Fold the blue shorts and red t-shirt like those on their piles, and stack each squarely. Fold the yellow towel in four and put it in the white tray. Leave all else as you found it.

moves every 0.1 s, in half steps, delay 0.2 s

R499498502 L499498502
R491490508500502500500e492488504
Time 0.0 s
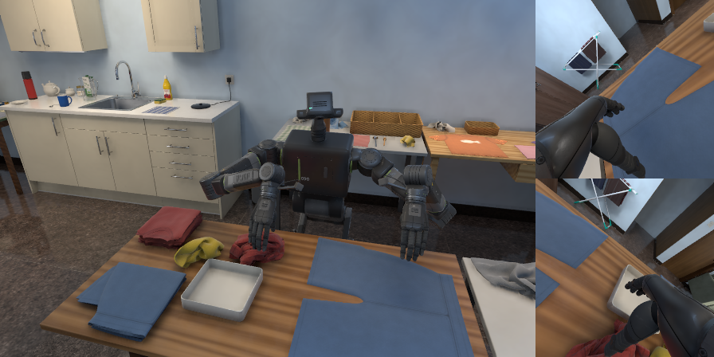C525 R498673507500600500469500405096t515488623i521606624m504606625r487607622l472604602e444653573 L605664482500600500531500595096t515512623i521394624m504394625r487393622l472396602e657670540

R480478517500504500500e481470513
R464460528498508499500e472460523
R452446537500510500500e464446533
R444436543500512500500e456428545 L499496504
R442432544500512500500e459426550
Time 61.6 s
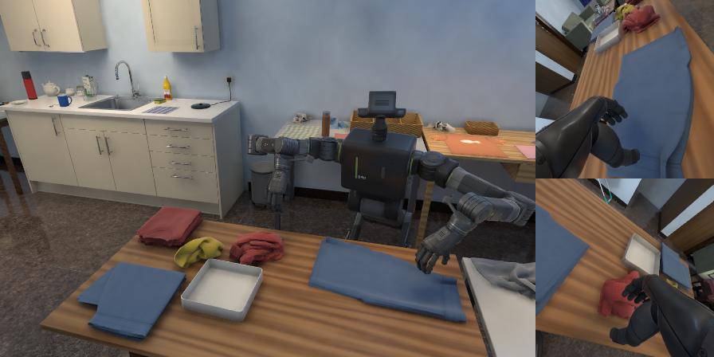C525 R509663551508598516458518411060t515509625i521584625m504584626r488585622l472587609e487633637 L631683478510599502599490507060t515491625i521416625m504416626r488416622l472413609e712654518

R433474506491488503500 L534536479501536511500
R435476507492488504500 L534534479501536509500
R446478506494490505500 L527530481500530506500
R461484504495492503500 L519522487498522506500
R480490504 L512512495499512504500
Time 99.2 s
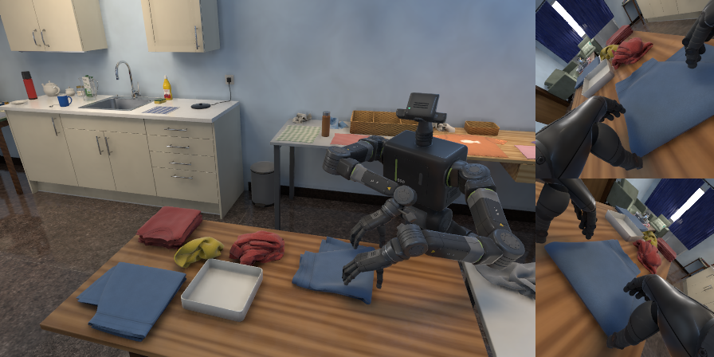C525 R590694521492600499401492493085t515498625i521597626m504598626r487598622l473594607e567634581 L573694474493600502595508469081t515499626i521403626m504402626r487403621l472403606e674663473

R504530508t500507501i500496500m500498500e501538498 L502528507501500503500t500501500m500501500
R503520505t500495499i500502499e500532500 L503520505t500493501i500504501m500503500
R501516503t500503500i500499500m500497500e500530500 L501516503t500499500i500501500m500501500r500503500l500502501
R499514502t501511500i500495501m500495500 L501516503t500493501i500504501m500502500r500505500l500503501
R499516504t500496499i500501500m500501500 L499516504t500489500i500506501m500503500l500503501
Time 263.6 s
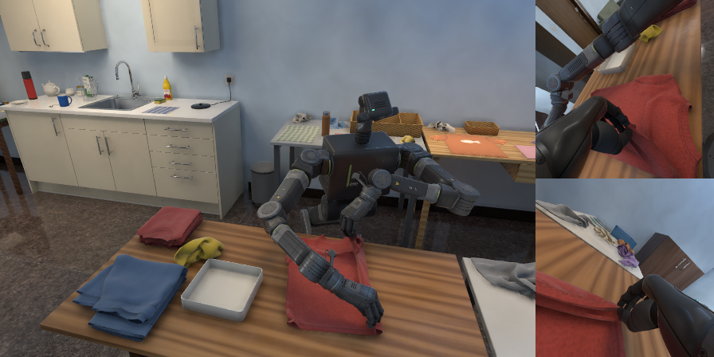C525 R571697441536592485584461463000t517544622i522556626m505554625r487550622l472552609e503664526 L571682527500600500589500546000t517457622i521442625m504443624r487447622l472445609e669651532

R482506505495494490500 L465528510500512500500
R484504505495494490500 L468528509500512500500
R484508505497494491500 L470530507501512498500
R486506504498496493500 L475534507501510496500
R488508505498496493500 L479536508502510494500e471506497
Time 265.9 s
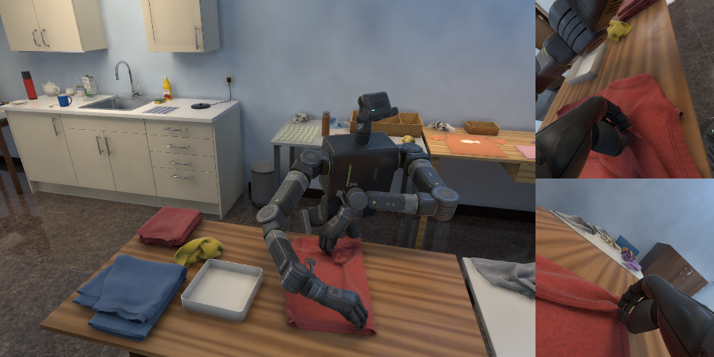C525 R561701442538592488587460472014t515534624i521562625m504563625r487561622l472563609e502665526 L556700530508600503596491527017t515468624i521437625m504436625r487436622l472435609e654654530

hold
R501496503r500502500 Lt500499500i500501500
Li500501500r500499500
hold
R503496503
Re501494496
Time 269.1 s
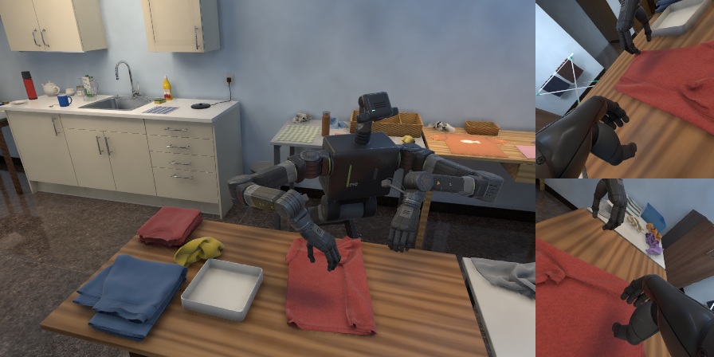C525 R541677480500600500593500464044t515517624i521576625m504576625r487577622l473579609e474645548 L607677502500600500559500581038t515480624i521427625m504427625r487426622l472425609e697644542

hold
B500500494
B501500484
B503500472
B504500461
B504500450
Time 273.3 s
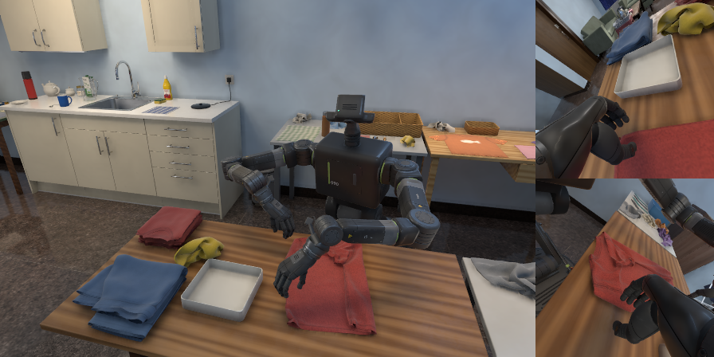C525 R515689539499600501592501461038t515521624i521573625m504575625r487575622l473577609e460654614 L515689458501600501596499526037t515479624i521427626m504427625r487427622l472425609e613650484

R530504497 L498502472
R513500500500496500500 L501498492
hold
hold
hold
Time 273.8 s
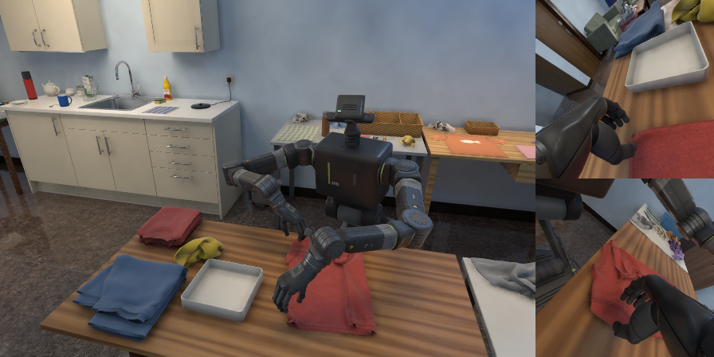C525 R523690538500600500595500470040t515520624i521574625m504575625r487575622l473577609e462655608 L514690451500600500596500528037t515479624i521428625m504427625r487427622l472425609e610650484

hold
L501498503
R497500503 L499498504
hold
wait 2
R501508504499500497500 L499508502500502500500
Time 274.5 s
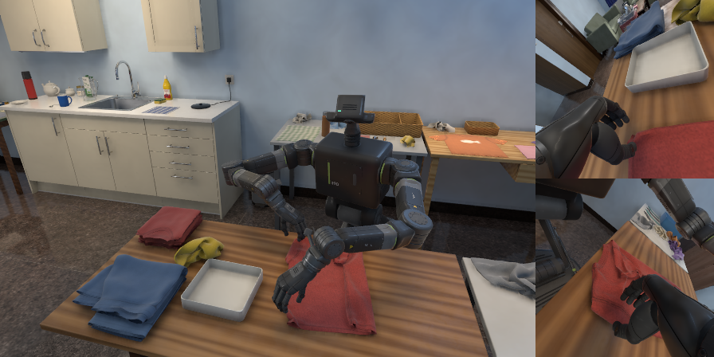C525 R522690538500600500595500469040t515519624i521574625m504575625r487575622l473577609e461655609 L514690451500600500596500528037t515479624i521428625m504427625r487427622l472425609e610650484

R501522509499500496500t500501500i500499500m500499500r500499500l500499500 L499520502500504500500
R500538515499502491500t500504500i500498500 L499538502499506502500
R501546517497502491500t500501500i500499500m500498500r500498500l500498500 L498546499499508502500
R500548519495502490500t500504500i500498500m500499500r500499500l500499500 L498550499499508502500e494522505
R501544515497502491500t500499500i499500500 L497544501499506502500e494518506
R501532511i499500500 L499532502499504502500
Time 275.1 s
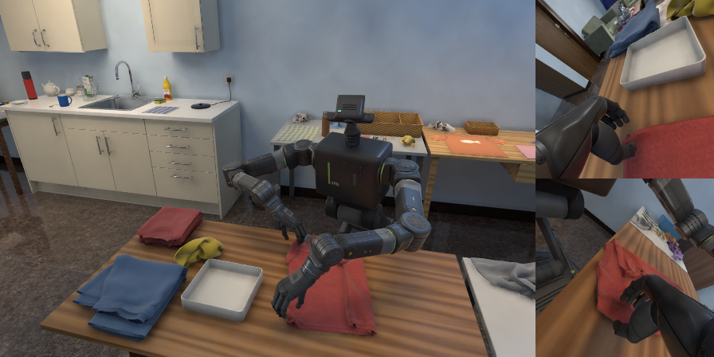C525 R522698541505600498595494469037t515522624i521573625m504573625r487574622l473576609e461661615 L513698451499600500597501523037t515479624i521428625m504427625r487427622l472425609e609655485

R501520504i500501500 L501520503
R502512501 L501512503
R502508501 L502508501
R502506501
hold
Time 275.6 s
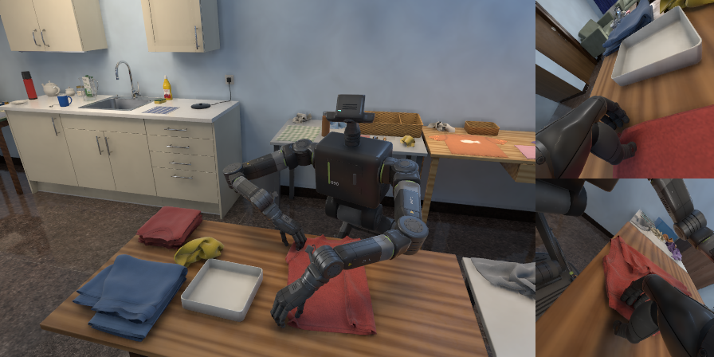C525 R522705542509600497594491468037t515521624i521573625m504573625r487573622l472576609e462664618 L513705451498600499598502521036t515479624i521428625m504427625r487427622l472425609e609657486

Rt500500501
Lt501500501
R502506501
Rt500501500i500499500r500496500l500496500 L504504501t501499500r500504500l500504500
R504506499499500497500t500508499i500495500m500498500r500494500l500494500 L506506502t501493499i500504500m500502500r500507500l500507500
R506506500499500496500t501513497i500492498m500496499 L508506502t500497500i500502500r500502500l500502500
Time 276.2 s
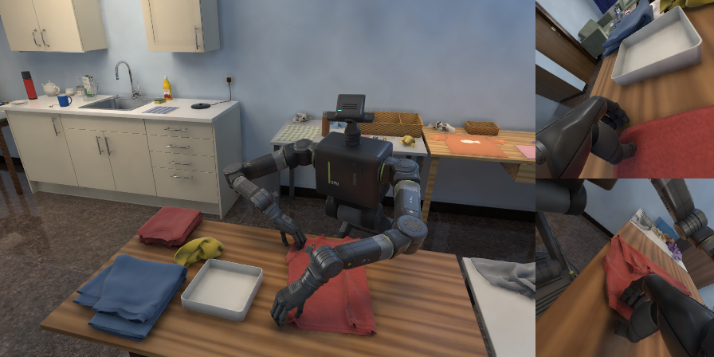C525 R522705542508600497594491468037t515521624i521573625m504573625r487573622l472575609e462664618 L513705451499600499598502521036t515479625i521428625m504427625r487427622l472425609e608657486

R508506501497498495500t501521495i500490498m500494499l500497500 L508506502499500502500t501497500m500501500r500503500l500503500
R509506499t501516496r500497500l500497500 L508506502t501491498i500503499m500502499r500502500l500502500
R507502498499500496500t501513496i500493498m500495499r500497500l500497500 L508506502t500497500i500504500m500505500r500502500l500502500
R504500499499500496500t501508498i500494499m500495500r500496500l500496500 L508506502t500497500i500504500r500503500l501503500
R504500501499500496500i500494499r500497500l500497500 L508504502t500499501
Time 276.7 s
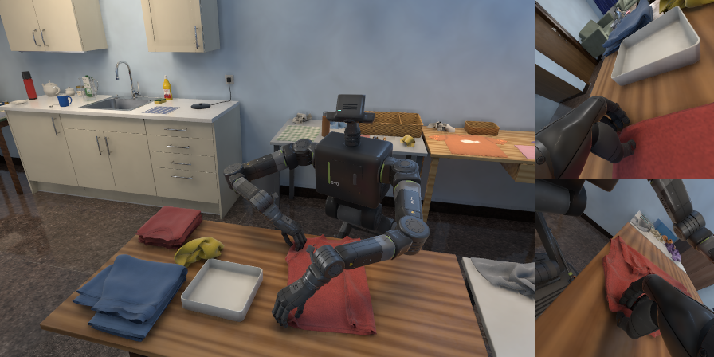C525 R523705542511599496594489468010t516540620i521563624m504567624r487566621l472569609e462665618 L514705451498600499598502521027t515473623i521432625m504430625r487433622l472431609e610658486

R504500501499500496500t500504499m500497500r500497500l500497500 Lt500499501i500504500m500505500r500503500l500504500
R506500500499500496500t500506499i499494499m500496500r500497500l500496500 L508504502501500503500t500499501
R506500500499500496500t500506498i499494499r500497500 L508504502t500498501i500504500m500505500r500504500l500504500
R504500499497500495500t500507498i499493499m500496500l500497500 L510506501499500502500t500497500i500503500r500503500
R504500499t501508497i500492498m500496499r500497500l500497500 L508506502t500497500i500504500m500504500r500504500l500504500
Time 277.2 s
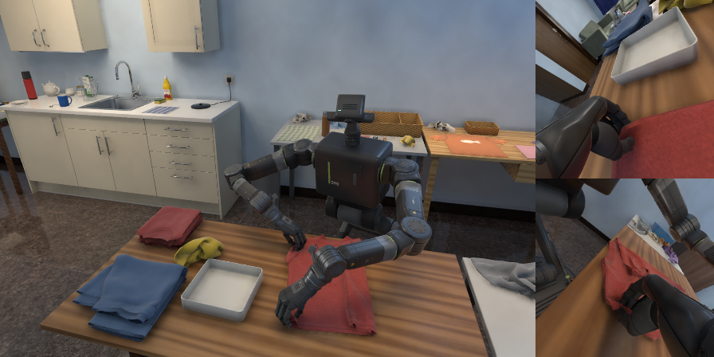C525 R524705542515599495594484468003t516543620i521560624m504562624r488561621l472563609e462666619 L515705452497600500598503521017t515469624i521437625m504437625r487437622l472435609e612658485

R504500499499500496500t501509497 L508506502499500502500t501497499i500502499m500501499r500505500l500505500
R504500499t501510496i500491497m500496499r500497500l500498500 L508506502t501490497i500506498m500503499r500505500
Lt502482494i499509497m500505498r500504500l500504500
Rl500499500 Lt502483494l500502500
Li500507498
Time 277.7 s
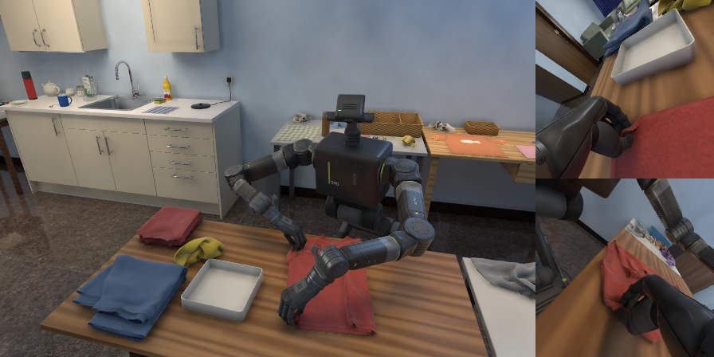C525 R525705541518598494593481469002t516542621i521559624m504560624r488557621l472559609e463667619 L516705452496600499598504521004t515461622i521443624m504441624r487443622l472441609e614659485

Rt501511496r500499500l500499500 Lt502487495i500508497m501504499r500501500l500501500
Rm500496499
Li499509497r500502500l500501500
Ri499490497 Lt502486494m500505498l500501500
Rl501499500
Rt501512495r500499500 Ll500501500
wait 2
R504494501501500504500 L504496501499500502500
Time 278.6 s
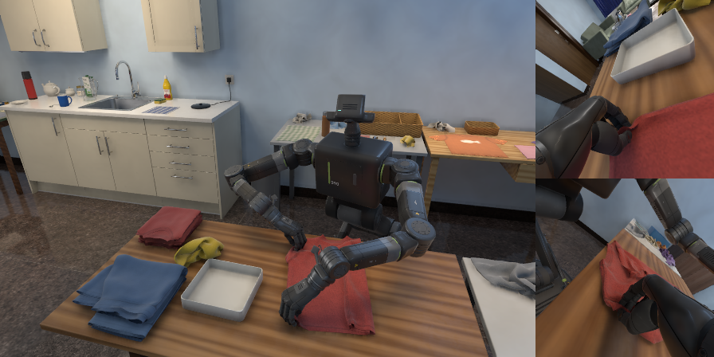C525 R525705541518598494593481469002t516542621i520559625m504559624r488555621l473557609e463667619 L516705452496600499598504521000t515458622i520443625m504443624r487447622l472445609e614659485

R506486500503500509500m501496499 L506492500499500504500r500501500
R513476500505500516500 L511484499498498506500i500510497
R515468499506498521500i500490496e496464461 L513476498498498508500
R517464499507498523500t501513495l500499500 L513472500497500510500
R515464499508498521500m500496499r500499500 L513474500499500510500t502485494m500505498l500501500
R513472500505498518500i500490497 L510480501499500508500
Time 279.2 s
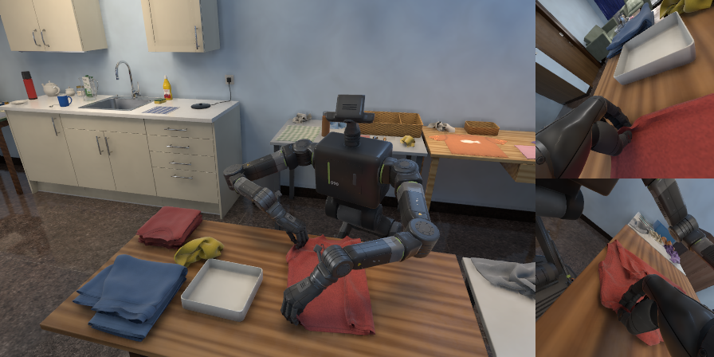C525 R527701541507600498595493469002t516542622i520558625m504559624r488555621l473557609e462661612 L518702451492600498597509521000t515459622i521444625m504443624r487448622l472445609e619659484

R508478501504500514500 L508484501
R504488501502500507500i500489497m500495498 L504490501499500504500i499510496m501506498
Rt501514494i499489496 Lr500501500
R501498503r500499500l500499500
Ri499489496 Lt502484494
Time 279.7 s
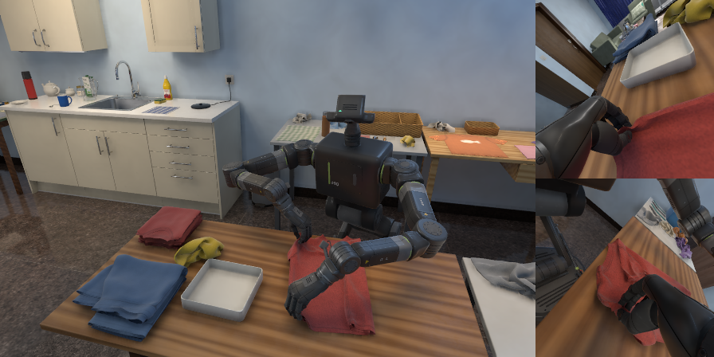C525 R528696541495600501595505469001t517542622i521558625m504558625r488554621l473556609e462656606 L519699451486599497597514521000t515459622i521444625m504444625r487448622l472446609e622659484

hold
Ll501501500
Li499511496
hold
R502498501
R506492500500498500500 L506496502r500501500
R513484500499496497500 L510492501499502502500
R519472500499494496500 L517488499498502506500
R523466499499492496500 L519486500498502508500
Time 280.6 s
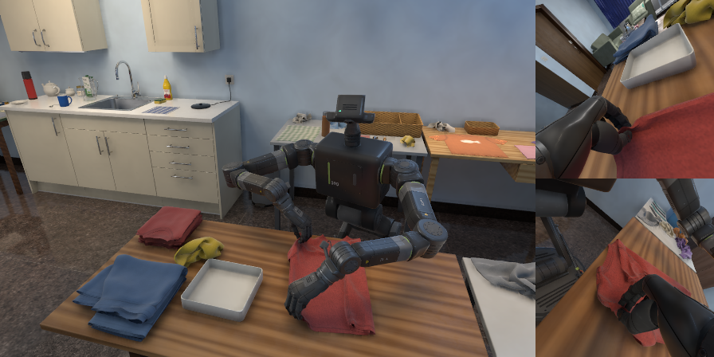C525 R529695541495600501595505470001t516542622i521558625m504558625r488553621l473555609e463656606 L520699451486599497597514521000t515458623i520443625m505443625r487449622l473447609e623659484

R528462496497492495500 L521486500498502508500
R530466497497492495500 L521488498499502510500
R534470498499492496500 L521488498499502510500
R537474497501490498500 L523490501499504510500
R539474496500490500500 L521492500498504512500e531502501
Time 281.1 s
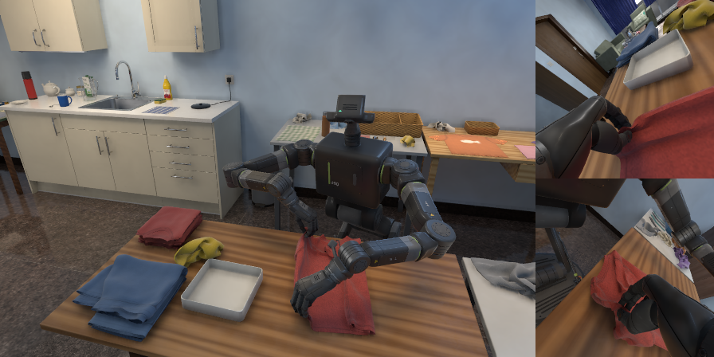C525 R536687540499600500597501476001t517542622i521558625m504558625r488553621l473555609e464654600 L524696450479598496596522519000t515458623i520443625m505443625r487449622l473447609e631660484

R537476495500490500500 L521492500498504512500e530504503
R532480498500492500500 L517494499497504510500
R523486499500494500500 L512494502498502506500
R512492502
hold
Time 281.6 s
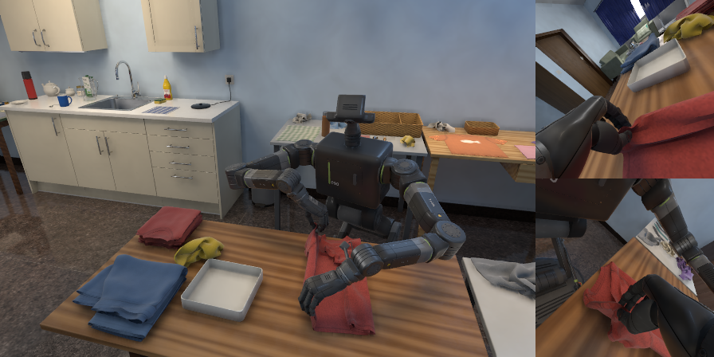C525 R544682538500600500599500484001t517542622i521558625m504558625r488553621l473555609e468652591 L529694450470595495594530515000t515458623i520443625m505443625r487449622l473447609e638661484

L499498502
hold
L501498503
hold
hold
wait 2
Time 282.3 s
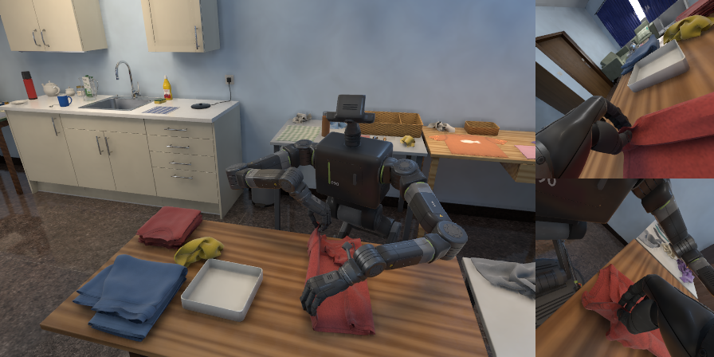C525 R545681538500600500599500485001t517542622i521558625m504558624r488553621l473555609e468652591 L529694450470595495594531516000t515458623i520443625m505443625r487449622l473447609e638662484

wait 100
R506506502499500502500 L501498503499502502500
R513516500501500504500 L504500501499502504500
R520528498501500509500 L506502500499502504500
R524534497501500511500e515498473 L508502501499502504500
R523540499502500513500 L510502501498502506500
R519542500501500515500 L511502499500502506500
R515544500501500515500 L510504501501502504500m500507497
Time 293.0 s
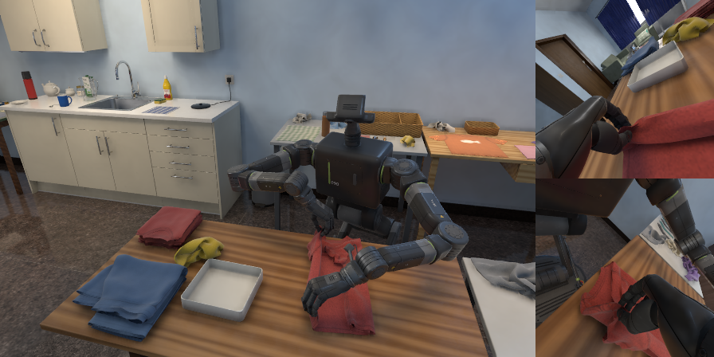C525 R549688537493600501599507485001t517542622i521558625m504558624r488553621l473555609e471652586 L530695450467594495593533514000t515458623i520443625m505443625r487449622l473447609e640663485

R511544499501500515500 L508506501499502504500
R508536501500500513500 L506504502499502504500
R506526502501500511500 L506500502499502504500
R503514503 L503500503t502484493
hold
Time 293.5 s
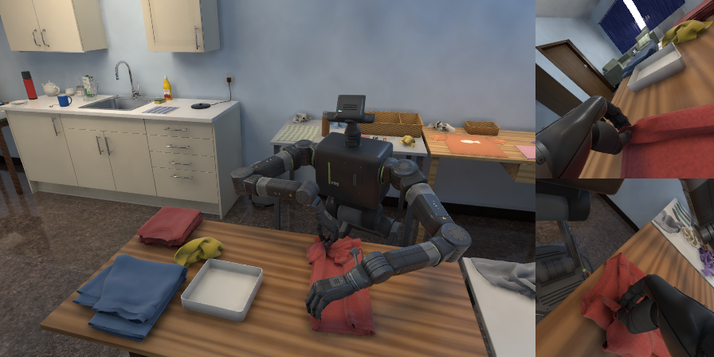C525 R552698537481598503597519485001t517542622i521558625m504558624r488553621l473555609e475653580 L532697449463593495592537512000t515458623i520443625m504444625r487449622l473447609e643665486

R499498502
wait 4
L499496504
hold
hold
L499496502
hold
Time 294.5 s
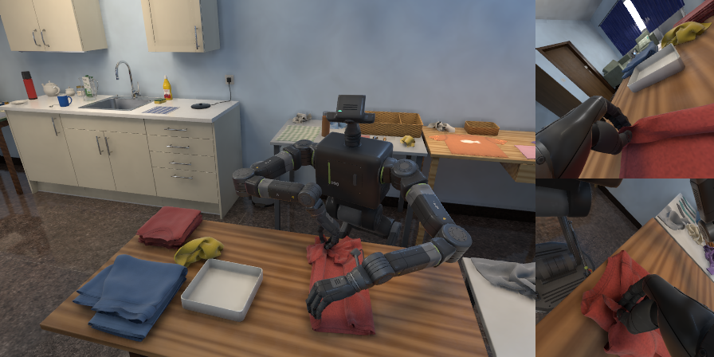C525 R552699537480598503597521485001t517542622i521558625m504558624r488553621l473555609e475653580 L533697449463593495592538512000t515458623i520443625m504444625r487449622l473447609e643665486

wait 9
R499490502t500514494
R499484502t500506498i500495498m500500499r500505501l499505500
R499486502t499492501i500505500m500507501r500512501l500508500
Rt498484502i500511500m500511501r500510499l500514500
Rt498482502i500512500m500511501r500512499
Rt499488501i500508500m500506500l500509500
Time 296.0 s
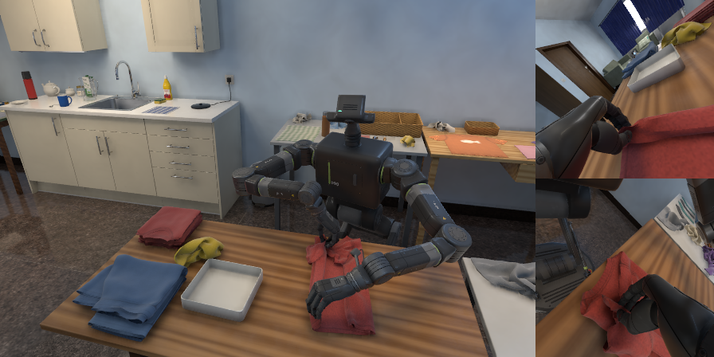C525 R552697537480598503597521485012t516536623i521562625m504563625r488562622l472563609e475652580 L533697449463593495592538512000t515458623i520443625m504444625r487449622l473447609e643665486

hold
Rt500499500
hold
R499490504499500497500t500499500i500501500m500501500r500501500l500501500
R495478503498500493500
R485464501497502489500t500497500i500502500m500503500r500503500l500503500
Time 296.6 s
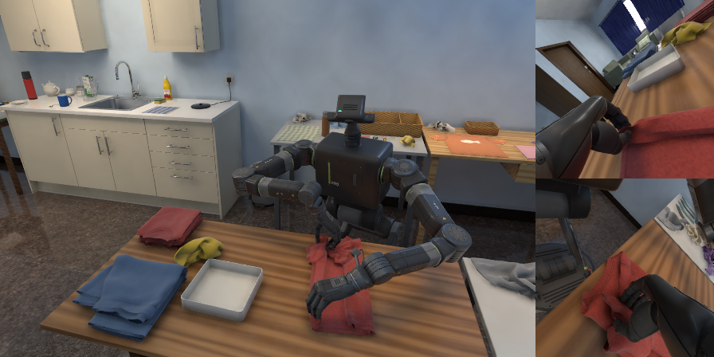C525 R552697537480598503597521485031t515524624i521570625m504569625r487570621l472572609e475652580 L533697449463593495592538512000t515458623i520443625m504444625r487449622l473447609e643665486

R471458499497504484500
R458464495497508482500i500502500
R445476489497514484500
R438488484497520489500m500501500r500501500l500501500e470502554
R435494481497522491500
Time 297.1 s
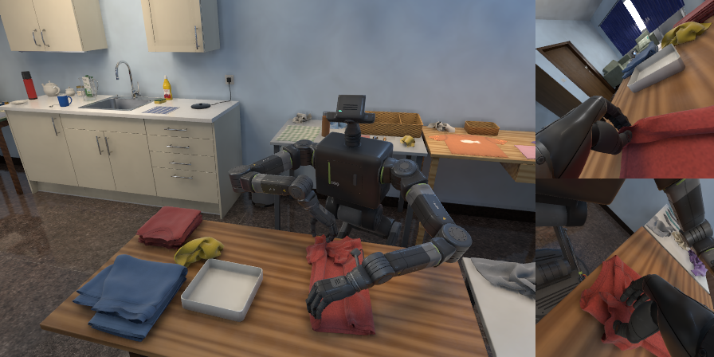C525 R546690536491600502598509481036t515521624i521572625m504572625r487573621l472575609e469653589 L533697449463593495592538512000t515458623i520443625m504444625r487449622l473447609e643665486

R438498483499520491500
R451500489498516493500
R468498494499510496500
R486498498
hold
